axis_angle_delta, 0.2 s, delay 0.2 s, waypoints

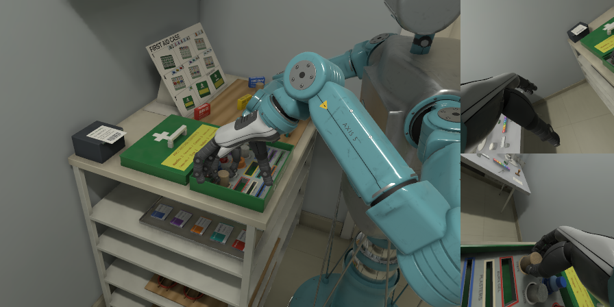R 491 10 61, 1 0 -100, 88 47 1, 27, tips 14 28 126, 23 69 126, 3 71 126. L 441 321 293, 0 0 -100, -100 0 0, 96, tips 15 12 123, 21 -106 124, 4 -106 125. Base. Camera 408 834 680, 7 -83 -55, -99 -11 4

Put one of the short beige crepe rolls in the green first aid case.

right position: 0.0 0.0 -0.4; rotation: -0.11 0.24 -0.96 0.7; gripper: 1.3; thumb: 0.0 1.0 -0.2; index: 0.0 -0.4 -0.1; middle: 0.1 -0.5 -0.1
left position: 0.0 0.0 0.0
base: 0.0 0.0 0.0
